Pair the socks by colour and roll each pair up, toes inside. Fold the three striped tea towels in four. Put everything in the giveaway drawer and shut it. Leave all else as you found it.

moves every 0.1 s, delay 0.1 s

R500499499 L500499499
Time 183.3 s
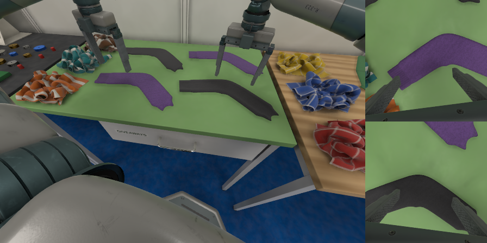C552 R553579369500600500590500456128e607524305 L435572380501600499590499456128e370524328 E526552

E511495
E536482
E568467
E592455
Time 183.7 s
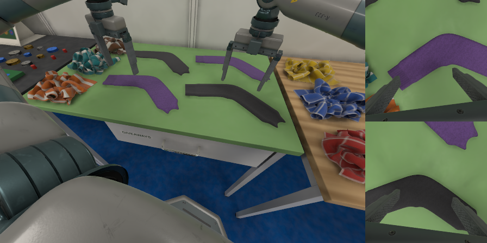C549 R569580361500600500584500446128e615525291 L452573386500600499584499446128e382525343 E533549

E596453
E578462
R500499498 E547477
hold
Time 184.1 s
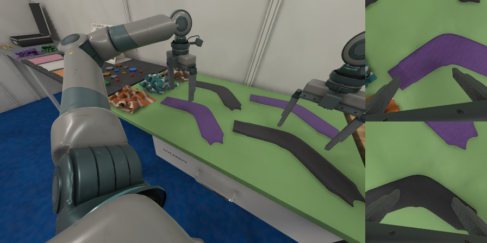C539 R609583329500600500560500420128e628528247 L508576392500600499560499420128e427528376 E553539

hold
hold
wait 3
R500498499 L500498498
R500495499e499497502 L500494498e502495500
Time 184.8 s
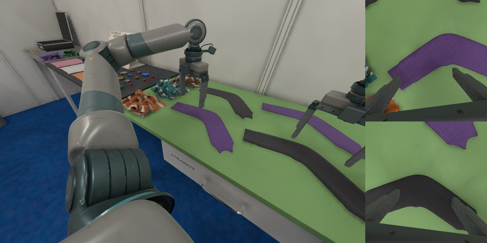C538 R611583326500600500558500419128e628529243 L512577392500600499558499419128e431528378 E555538

R500489499e499491502 L500489498e502489500
R500482499e499484502 L500482499e501482500
R499475498e499478502 L500475499e501477501
R499469498e499473502 L499469499e502472501
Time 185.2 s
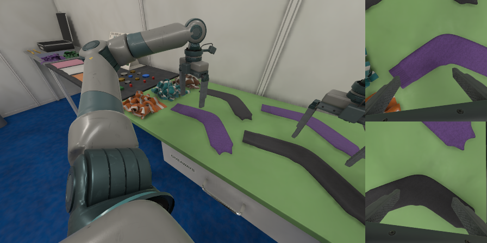C538 R612583326500600500558500419128e628529243 L512576392500600499558499419128e431529378 E555538

R499464499e498469502 L499463499e502468500
R500465499e498470502 L499465498e502468500
R500468499e498471502 L500467498e502469500
R500472498e499474502 L500471498e502472501
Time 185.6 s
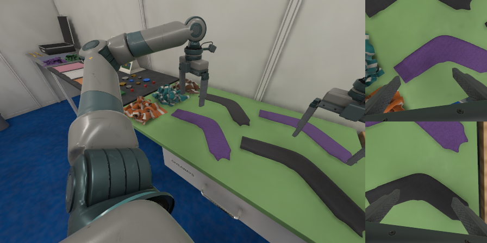C538 R611581326500600500558500419128e628529243 L512575392500600499558499419128e431529378 E555538

R500472499e499474502 L500471499e502472501
R500471499e499473502 L500471499e502471501
R500470499e499472502 L500470499e502470500
R499471498e499473502 L500471499e501471500
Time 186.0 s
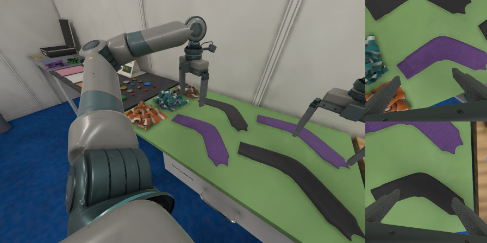C538 R612581326500600500558500419128e628528243 L512575392500600499558499419128e431527378 E555538

R499471498e499474502 L500471498e502472500
R499473498e499475502 L500472498e502473501
R500472499e499474502 L500472498e502473501
R500473499e499474502 L500472499e501472501
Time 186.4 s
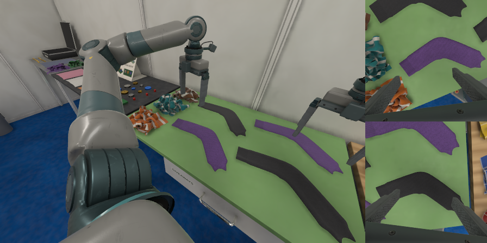C538 R611581326500600500558500419128e628528243 L512575392500600499558499419128e431527378 E555538

R500472498e499473502 L499471499e501471500
R500472498e499474502 L499471499e501472500
R500472498e499475502 L499472498e501473500
R500473498e499476502 L500473498e502473501
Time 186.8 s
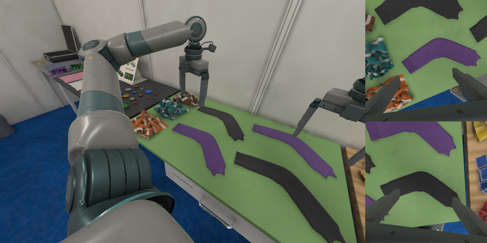C538 R611581325500600500558500419128e628527243 L512575392500600499558499419128e431527377 E555538

R500474499e499476502 L500474498e502473501
R499477499e500477502 L500477499e501474501
R499482499e500481502 L500482499e501478501
R499489498 L499489499
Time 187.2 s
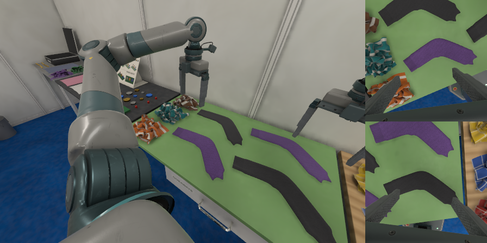C538 R611582326500600500558500419128e628529243 L512576392500600499558499419128e431529377 E555538

L499494498
hold
hold
hold
B504505507
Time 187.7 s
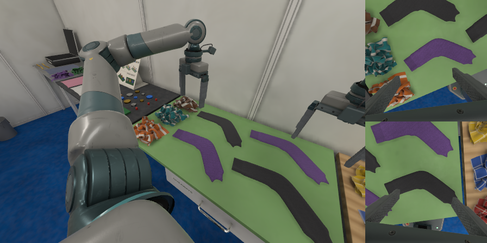C538 R611583325500600500558500419128e628529243 L512577392500600499558499419128e430528377 E555538

B513515522
B524526539
B531536551
B535542559
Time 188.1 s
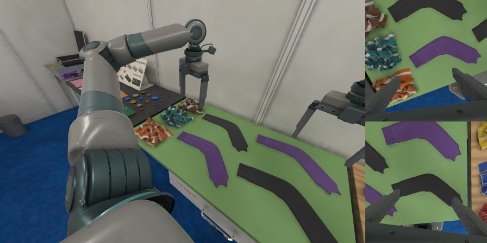C538 R612583326500600501558501419128e628529251 L512576393500600500558500419128e428528381 E555538

B536542560
R497496497 L497497497 B532538555
B525530544
B516519529
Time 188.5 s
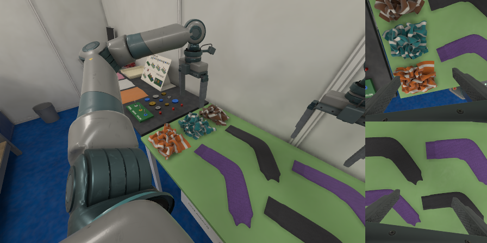C538 R611584325500600499558499419128e628528241 L512577391500600498558499419128e430528376 E555538

hold
hold
hold
hold
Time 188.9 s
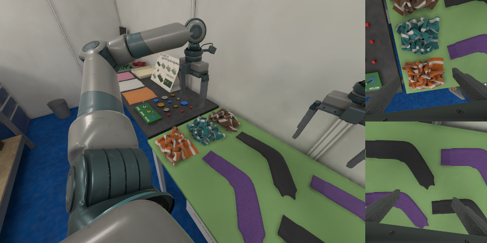C538 R612583324500600499558499419128e629528241 L512576391500600499558499419128e431528377 E555538

hold
hold
hold
hold
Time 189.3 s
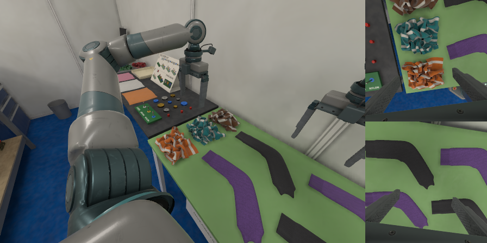C538 R611583325500600499558500419128e628529242 L512577392500600499558499419128e431528377 E555538

hold
hold
hold
hold
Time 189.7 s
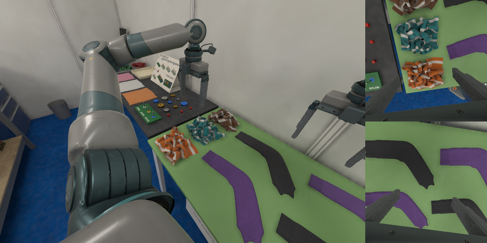C538 R611583325500600500558500419128e628529243 L512576392500600499558499419128e430528378 E555538

E491502
E468506
E435512
E402518
